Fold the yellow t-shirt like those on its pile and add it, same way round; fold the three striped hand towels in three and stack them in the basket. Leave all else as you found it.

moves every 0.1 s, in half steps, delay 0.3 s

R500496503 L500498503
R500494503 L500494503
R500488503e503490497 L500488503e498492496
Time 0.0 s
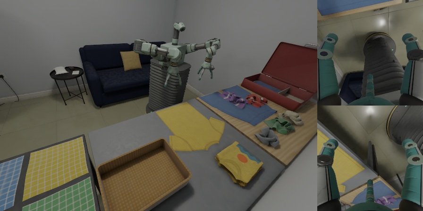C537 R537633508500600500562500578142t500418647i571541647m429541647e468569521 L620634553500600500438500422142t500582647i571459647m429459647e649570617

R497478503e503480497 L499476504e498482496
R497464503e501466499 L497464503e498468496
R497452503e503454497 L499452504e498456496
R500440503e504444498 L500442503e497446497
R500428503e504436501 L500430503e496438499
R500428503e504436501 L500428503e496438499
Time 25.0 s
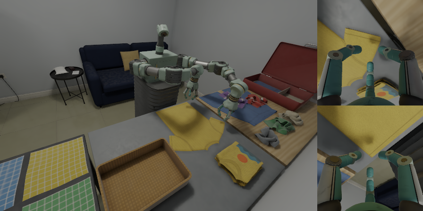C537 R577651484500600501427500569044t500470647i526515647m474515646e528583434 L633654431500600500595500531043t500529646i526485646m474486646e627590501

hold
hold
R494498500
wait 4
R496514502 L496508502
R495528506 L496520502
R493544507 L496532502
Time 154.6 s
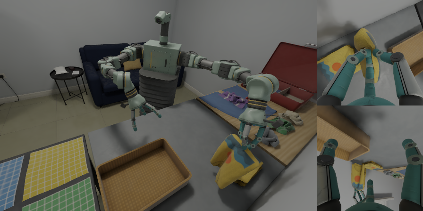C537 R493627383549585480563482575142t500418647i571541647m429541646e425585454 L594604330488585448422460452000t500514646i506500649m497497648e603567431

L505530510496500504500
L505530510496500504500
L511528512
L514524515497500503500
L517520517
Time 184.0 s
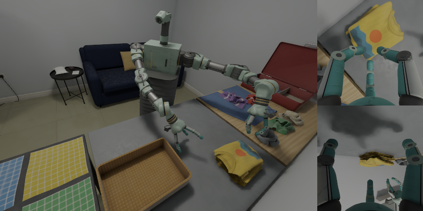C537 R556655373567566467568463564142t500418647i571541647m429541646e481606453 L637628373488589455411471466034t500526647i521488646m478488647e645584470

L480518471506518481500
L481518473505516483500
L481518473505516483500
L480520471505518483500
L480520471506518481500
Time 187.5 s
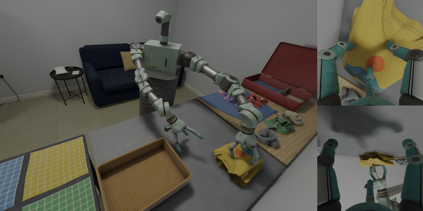C537 R556655373567566467568463564142t500418647i571541647m429541646e481606453 L625654350514594469402517508080t500548647i542476647m459476647e619592440

hold
Lt500501500
hold
Lm499501500
hold
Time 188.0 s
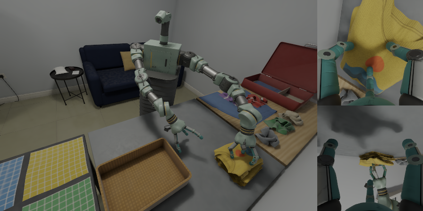C537 R556655373567566467568463564142t500418647i571541647m429541646e481606453 L625654350513594469402516508080t500548647i542476647m459476647e619593440

hold
L499498501m499500500
L501498499499496499500
L503498497499494499500
L504498496499490499500
L504498496501490499500m499500500
L505498494501490499500
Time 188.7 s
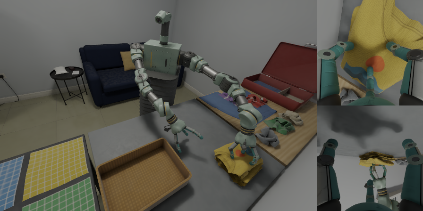C537 R556655373567566467568463564142t500418647i571541647m429541646e481606453 L625654350513594469402517508080t500548646i542476647m459476647e619593440

L504498493500490500500m499499500
L505498494499490499500
L505498494499488499500
L505496494499488499500
L507496493500488500500
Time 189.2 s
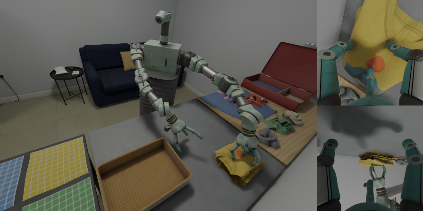C537 R556655373567566467568463564142t500418647i571541647m429541646e481606453 L626654348516594470401517502080t500548646i542476647m458477647e616593437

L507496493500488500500m500499500
L504496496
L503496500
Lt500499500m501499500
Lt500499501
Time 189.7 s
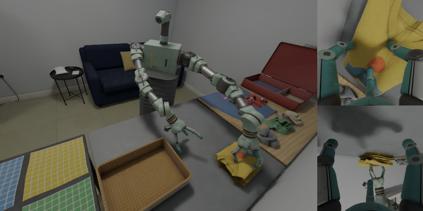C537 R556655373567566467568463564142t500418647i571541647m429541646e481606453 L628654346518594471402517494081t500549646i542476647m458476646e611592434

hold
hold
hold
Lm501500501
Lm501501501
Lt500499499
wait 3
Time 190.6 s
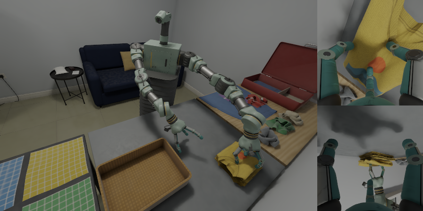C537 R556655373567566467568463564142t500418647i571541647m429541646e481606453 L629654346518594471402517492080t500548647i542476647m458476647e609592433

Lm500500499
Lt500501500
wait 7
Lt500499500
hold
hold
hold
hold
hold
Lt500500501
hold
L498490506m500501501
L495474509
L494454510
L494440513t500500499m501500500
L491430516
L485424532m500499499
L478418550
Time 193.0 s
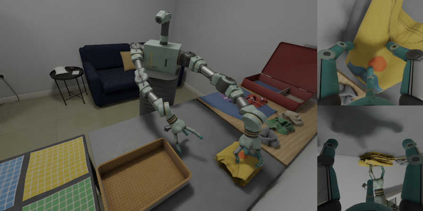C537 R556655373567566467568463564142t500418647i571541647m429541646e481606453 L628651346519594471402517492080t500548647i542476647m458477647e610591434

L473416564
L472416571
L472418571
L473424564
L480446547
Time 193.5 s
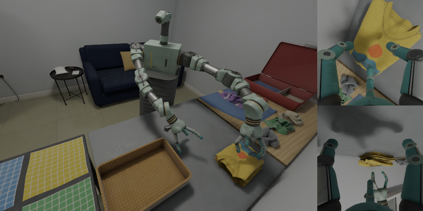C537 R556655373567566467568463564142t500418647i571541647m429541646e481606453 L625637352519594471402517492080t500548646i542476647m458476646e620584440

hold
hold
hold
hold
hold
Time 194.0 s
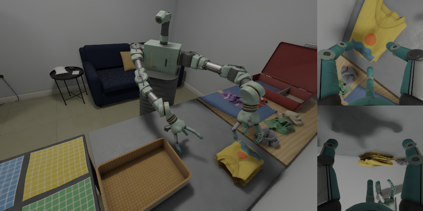C537 R556655373567566467568463564142t500418647i571541647m429541646e481606453 L622626362519594471402517492080t500548646i542476647m458476646e629579447

R481474515502500504500 L489488512499488504500
R463452524505500510500 L481482521498474509500
R447434530507500514500 L475476528498462511500
R440428535508500515500 L472476531498458514500
R440426535508500515500 L472476531498458514500
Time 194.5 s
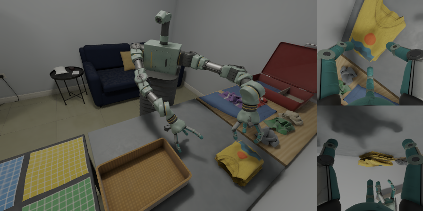C537 R556654373567567467568464564142t500418647i571541647m429541646e481606453 L621626362518594472402516490080t500548646i542476647m458476646e629579447

R440426535508500515500 L474476533498458514500
R443424535508500515500 L474474533498458514500
R441426533510500516500 L472474531498456514500
R442424532510500516500 L472474531497456516500
R441428533510500516500 L468476533498456514500
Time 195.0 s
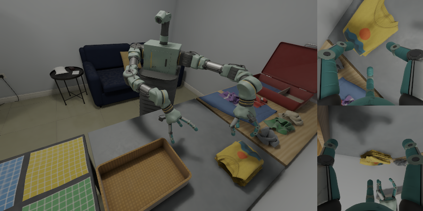C537 R545641378560575471571467562142t500418647i571541647m429541646e463598449 L617622368517595475407507464080t500548646i542476647m458476646e630577448

R433442542508502515500 L457480539498456514500
R425458554508504515500 L441484546501454511500
R417470563511508515500 L427488553502452510500
R413476568511508515500 L418488556501450508500
R412478569511510515500 L416488556501450508500
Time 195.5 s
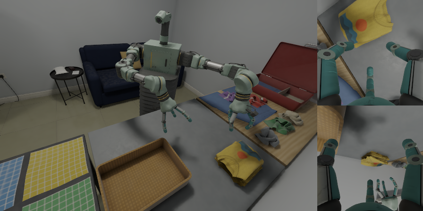C537 R534629385551582475575472560142t500418647i571541647m429541646e452585448 L611618374515596478421498439080t500548646i542476647m458476646e631576450

R414480570511508515500 L417488558501450508500
R415478569511508515500 L419490559502450510500
R415480569511508515500 L419490559502450510500e479486481
R413480568511508515500 L419490559502450510500e476484479
R412480569511508515500 L417488558503450508500e473480476
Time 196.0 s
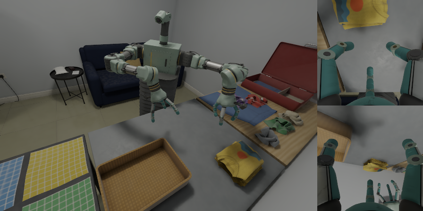C537 R517625397542588477581475553142t500418647i571541647m429541646e436577450 L596617384515597483445494417080t500548646i542476647m458476646e629576448

R412478569511508515500 L417488558503450508500e475484477
R415478569511510515500 L417488558503450508500e472488475
R415480569511510515500 L417490558501450508500e469488475
R415480569511510515500 L419490559501450508500e467494474
R413480568511508515500 L419490559501450508500e466500472
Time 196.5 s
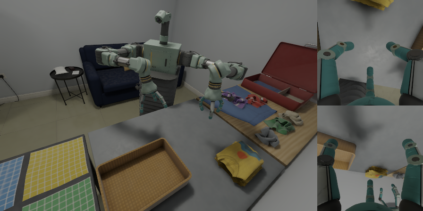C537 R501621409532593481586480547142t500418647i571541647m429541646e422570456 L580615395514598490475493403080t500548646i542476647m458476646e626573445

R413480568511508515500 L419490559502450510500e458504469
R413480568511508515500 L419490559502450510500e460502470
R413480568511508515500 L418490556502450510500e456500469
R415480569511508515500 L420488557503450508500
R415478569511508515500 L417488558503450508500
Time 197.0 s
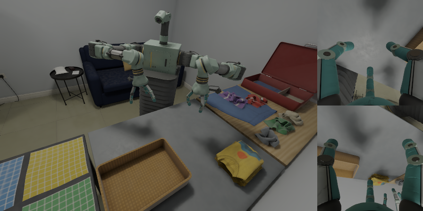C537 R484618422522597486590486541142t500418647i571541647m429541646e411564463 L565614405511599494508493401080t500548646i542476647m458476646e620572440

R415480569511508515500 L419490559503448508500e445510465
R413480568511510515500 L419490559501450508500e443512465
R413482568511510515500 L419490559501450508500e440516465
R413480568511510515500 L419490559501450508500e437518466
R415480569511508515500 L420490557502448510500e437514468
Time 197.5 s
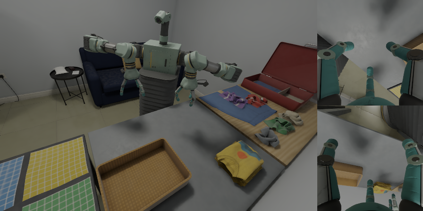C537 R468615435512599492593492535142t500418647i571541647m429541646e400558473 L549612416507600498540496408080t500548646i542476647m458476646e612573435

R420482566511508515500 L424490556502452510500e437512471
R441484549 L444492542502464507500
hold
R487494512503502503500 L488496511
R499498504
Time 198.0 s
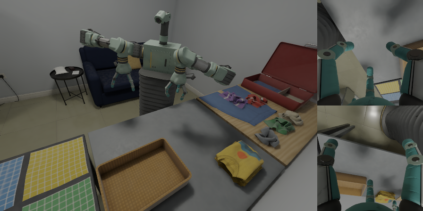C537 R452611447502600498596499529142t500418647i571541647m429541646e391554484 L534611426501600500567499426080t500548646i542476647m458476646e601575429

hold
hold
L500498503
hold
hold
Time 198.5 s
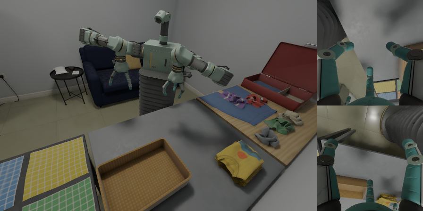C537 R449611450500600500596500528142t500418647i571541647m429541646e389552488 L531611428500600501572500431080t500548646i542476647m458476646e597576427

L501500501
R501496501
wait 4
B499500503
B497501510
B493502522
